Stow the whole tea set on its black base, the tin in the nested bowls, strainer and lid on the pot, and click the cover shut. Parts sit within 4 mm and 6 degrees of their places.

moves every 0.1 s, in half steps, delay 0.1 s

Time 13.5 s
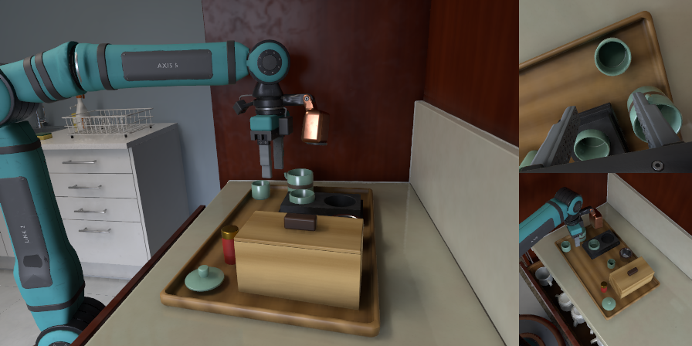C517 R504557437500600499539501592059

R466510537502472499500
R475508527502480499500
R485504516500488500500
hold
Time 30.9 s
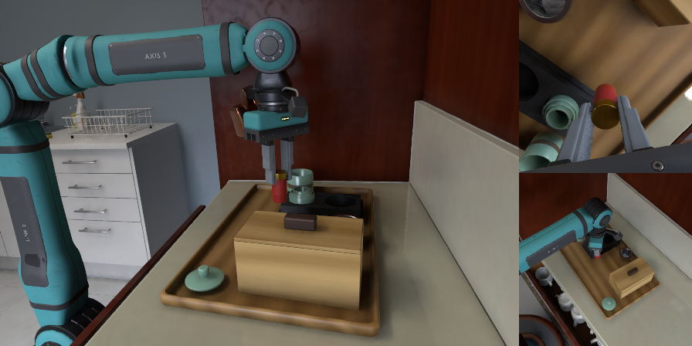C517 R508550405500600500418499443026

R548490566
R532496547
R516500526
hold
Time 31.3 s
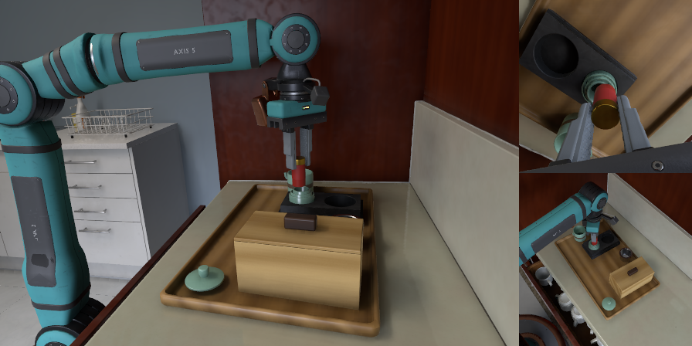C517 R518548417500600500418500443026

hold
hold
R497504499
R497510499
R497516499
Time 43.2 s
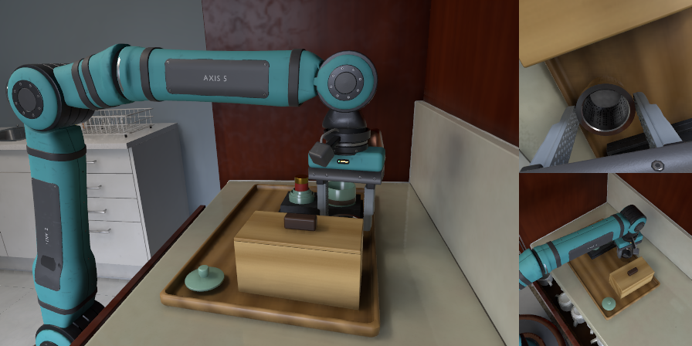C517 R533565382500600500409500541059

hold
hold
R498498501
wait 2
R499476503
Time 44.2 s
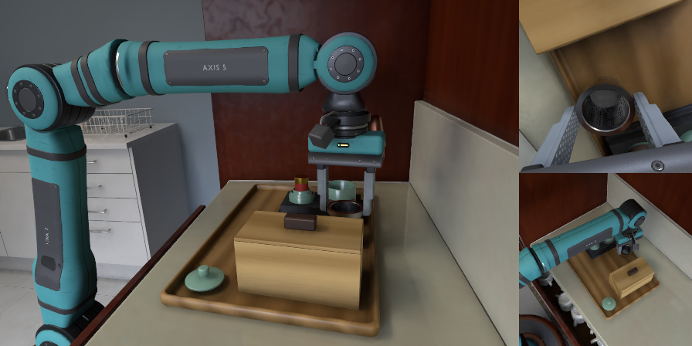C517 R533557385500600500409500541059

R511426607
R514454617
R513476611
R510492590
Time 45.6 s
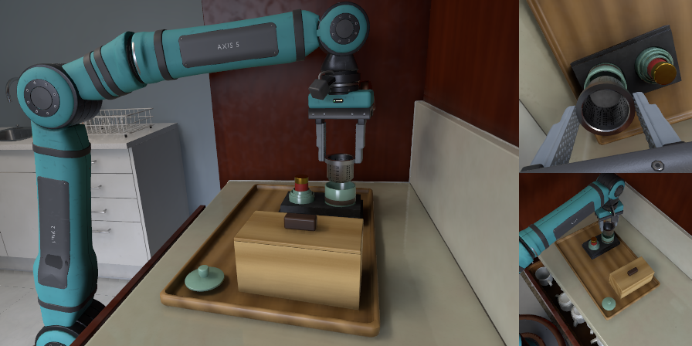C517 R537546413500600500409500541059

R498520501
R497528499
R497536499
R497540499
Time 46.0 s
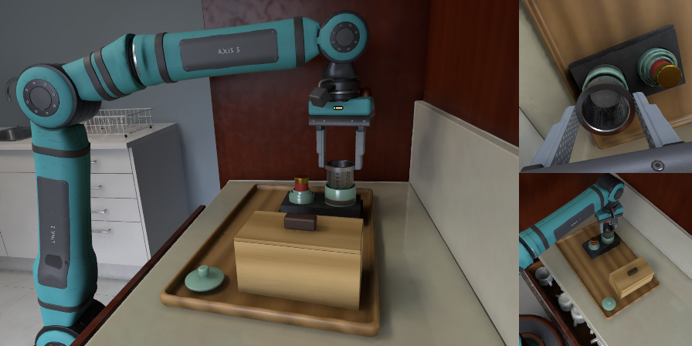C517 R537549413500600500409500541059

R497540499
R497530499
R497520499
hold
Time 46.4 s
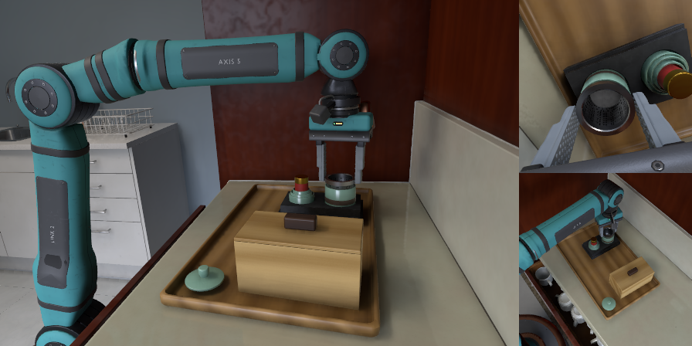C517 R537556413500600500409500541059

hold
R498498501
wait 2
R497498499500500500511
hold
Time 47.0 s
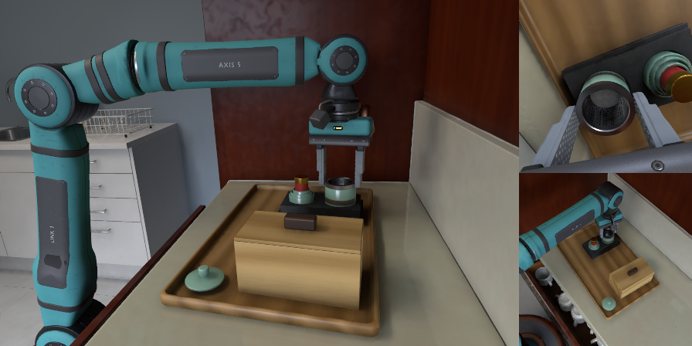C517 R537558413500600500409500541059

hold
hold
R495488498
R490472492500498500500
R471456476500496500461
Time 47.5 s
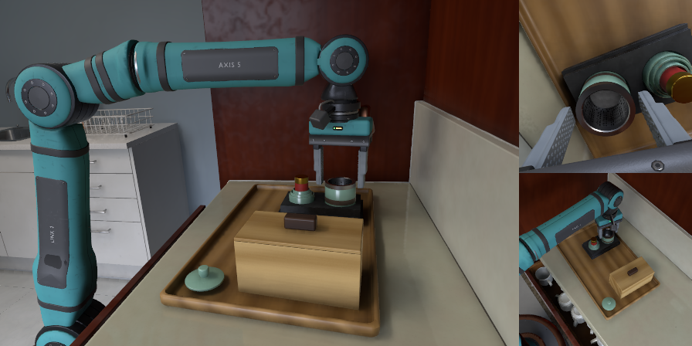C517 R537558413500600500409500541070

R446446454500494500500
R422446435500492500500
R408448423500490500500
R403452417500488500500
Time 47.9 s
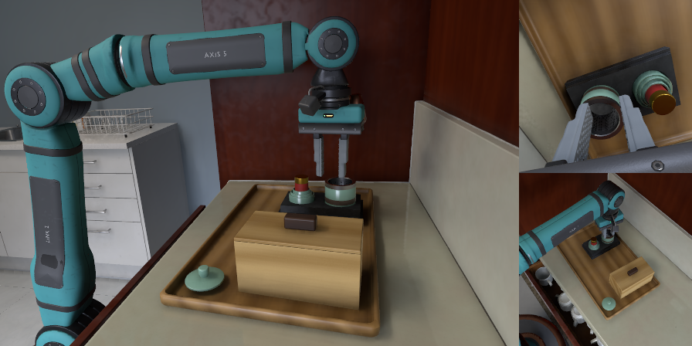C517 R530550407500600500407500538031

R399456414500488500500
R399462414500488500500
R397468413498488501500
R397476413498488501500
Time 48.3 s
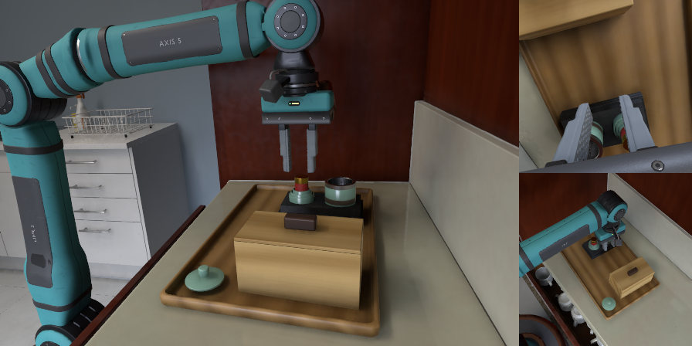C517 R513543392501600501405500531031

R396486411498488501500
R396498411498488501500
R398510410498488501500
R402530415498488501500
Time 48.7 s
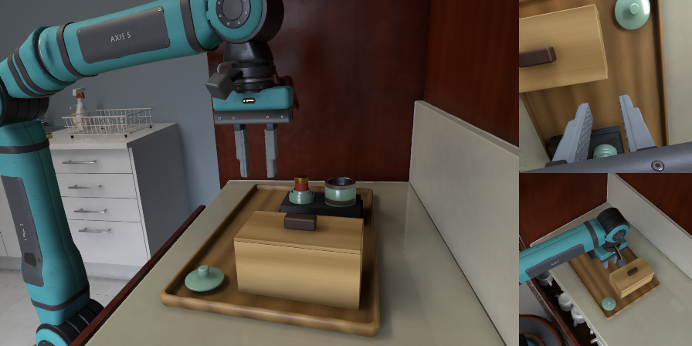C517 R496540377501600500403501524031

R410554422499488503500
R425576437499490503500
R446590454
R466586474498496501500
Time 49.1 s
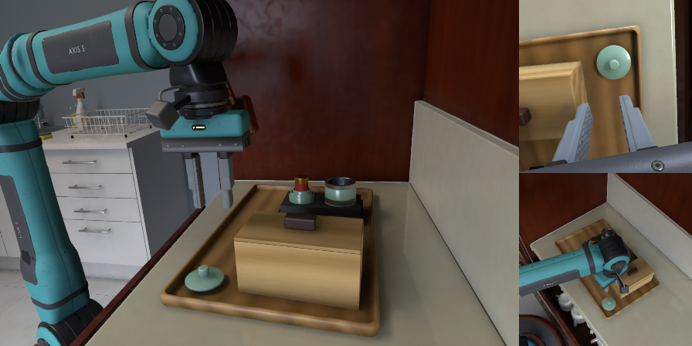C517 R480547364500600500401500517031

R483570486
R491546495
hold
R498506501
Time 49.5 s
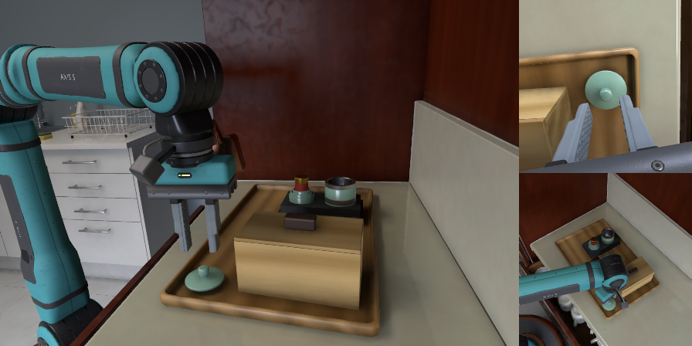C517 R476561360500600500401500515031

hold
hold
hold
R499512503
R500526504
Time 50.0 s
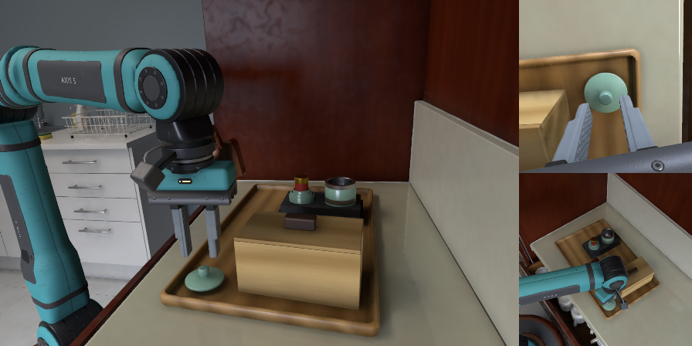C517 R476562360500600500401500515031

R500540504
R499542503
R498532501
R498520501
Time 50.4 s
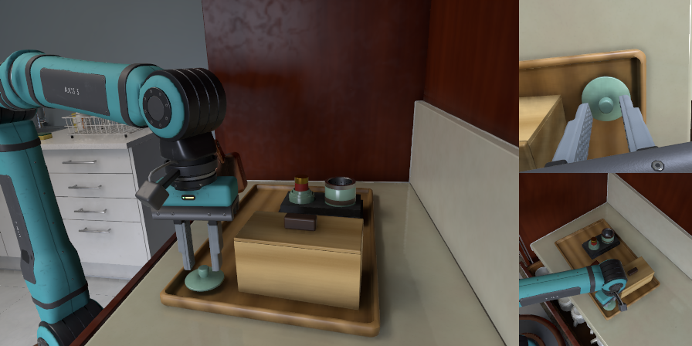C517 R476568361500600500401500516031

R498508501
hold
hold
R499498503502500499479
hold
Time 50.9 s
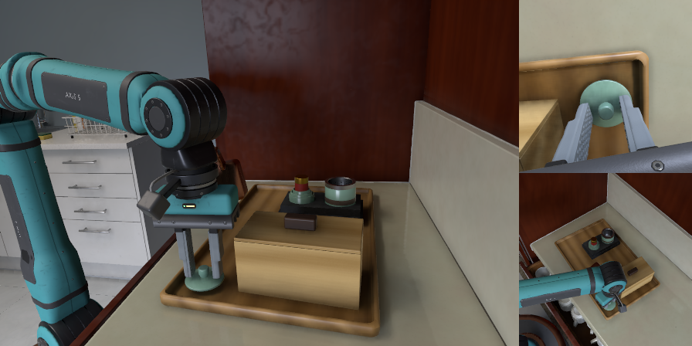C517 R476570361500600500401500515031

hold
hold
hold
hold
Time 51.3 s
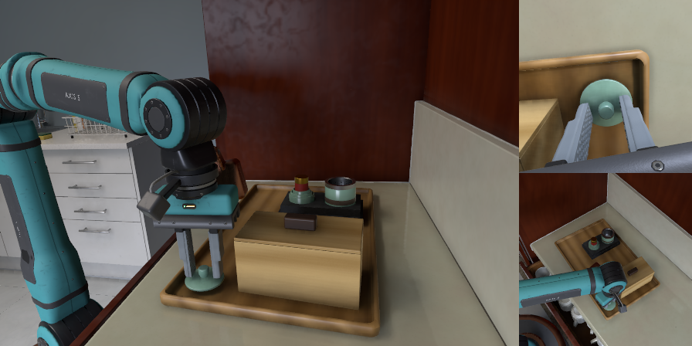C517 R476570361500600500401500515025

hold
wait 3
R498476501
R499452503
R505418506499502498500
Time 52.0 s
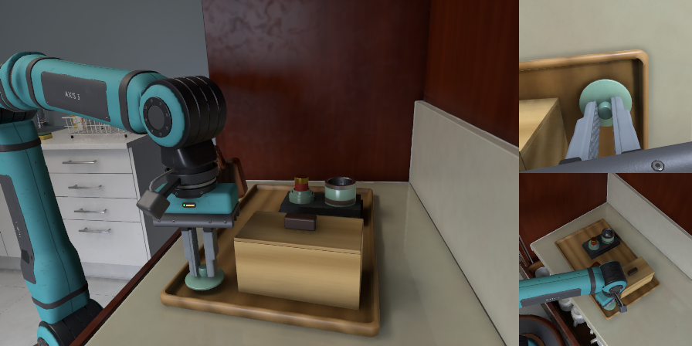C517 R476569361500600500401500515015

R514396516500504500500
R534386531498508501500
R553392548500510500500
R571412564500514500500
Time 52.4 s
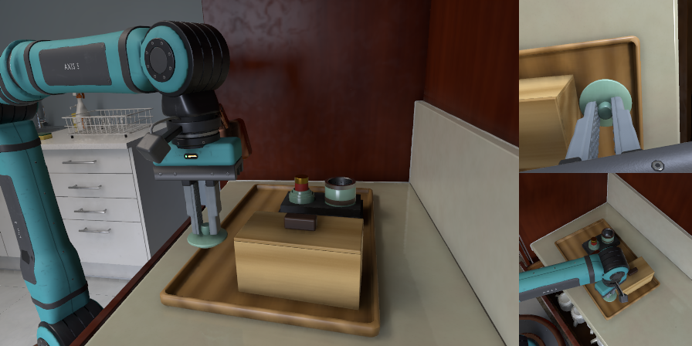C517 R480552364500600500402500518015

R586432577500518500500
R594456585500520500500
R601474590500520500500
R601490590501520497500
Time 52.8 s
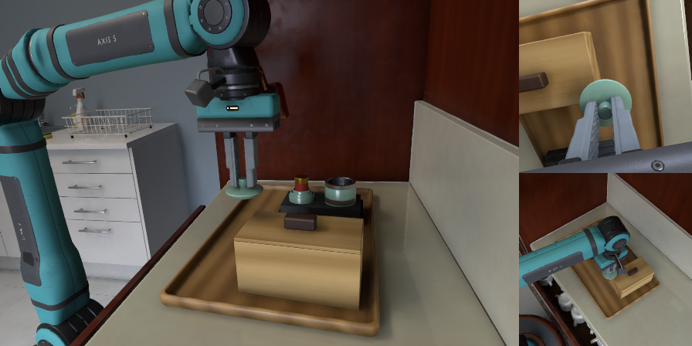C517 R494541376499600499404500529015

R601500592501522497500
R601510592502522499500
R601516592502522499500
R603522591502520499500
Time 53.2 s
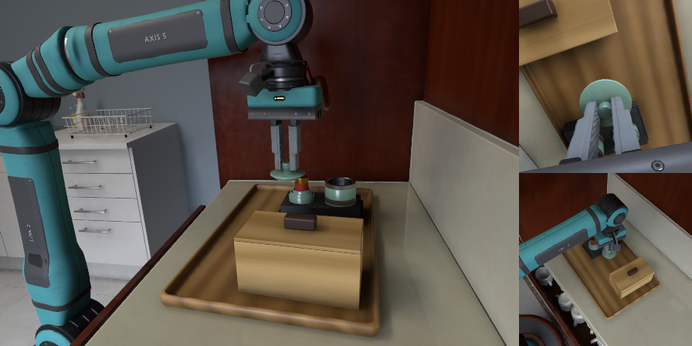C517 R512541391500600499409500540015

R600524589501520497500
R593524583501520497500
R582524575500518500500
R564518559500514500500
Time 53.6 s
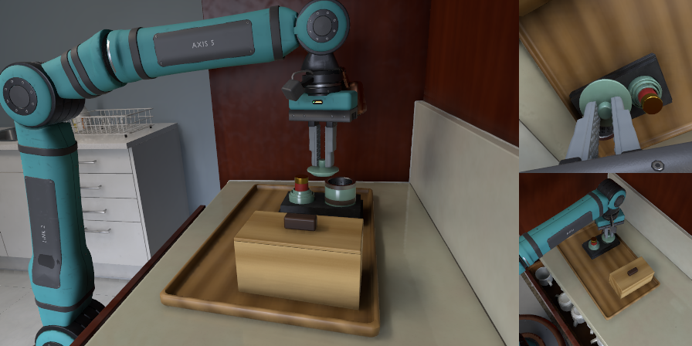C517 R529545406500600500414500551015

R546514543500510500500
R523506522
R509502509
hold
